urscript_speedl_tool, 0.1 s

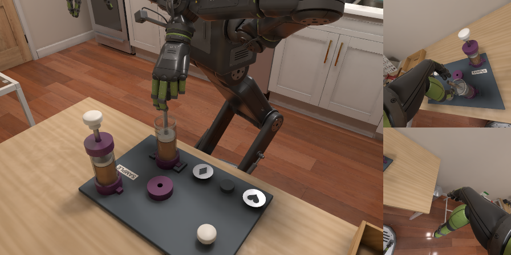R -319 292 1007, 1 100 1, -80 1 -60, 96, tips 15 -12 123, 21 106 124, 4 106 125, -13 107 122, -28 104 102. L -65 398 627, -4 100 -2, 24 3 97, 32, tips 15 -24 124, 23 -70 126, 7 -71 126, -10 -41 65, -22 -39 59. Base. Camera 615, 0 61 79, 100 0 0

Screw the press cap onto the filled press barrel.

speedl(in_tool([-0.010, 0.002, 0.002, 0.00, 0.00, 0.00]), a=5) # right
rq_move(0) # right
set_thumb([0.000, 0.000, 0.000]) # right
set_index([0.000, 0.000, 0.000]) # right
set_middle([0.000, 0.000, 0.000]) # right
set_ring([0.000, 0.000, 0.000]) # right
set_little([0.000, 0.000, 0.000]) # right
speedl(in_tool([-0.100, -0.074, 0.024, -0.10, -0.05, 0.88]), a=5) # left
rq_move(48) # left
set_thumb([0.000, 0.012, 0.002]) # left
set_index([0.000, -0.012, 0.002]) # left
set_middle([0.000, -0.012, 0.002]) # left
set_ring([0.000, 0.000, 0.000]) # left
set_little([0.000, 0.000, 0.000]) # left
set_base([0.000, 0.000, 0.00])
